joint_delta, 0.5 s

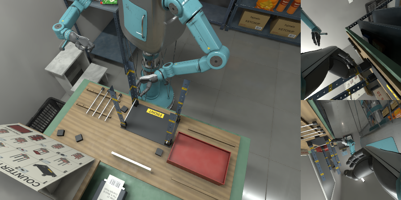R joints 39 37 -48 85 -41 73 -29, 425 -50 1095, 29 92 27, -84 38 -38, 16, tips 16 31 124, 24 62 125, 7 62 125. L joints -10 59 -56 115 -88 -49 42, 339 264 917, 91 37 -21, -38 93 -2, 6, tips 16 -36 124, 24 -54 125, 7 -60 125. Torso joints 417. Base. Camera 668 713 1785, -34 -37 -86, -73 69 -1

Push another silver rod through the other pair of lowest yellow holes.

R500500500500500500500501t500500500i500499500m500500500 L506501501492492506511494t501485495i497506497m499509496
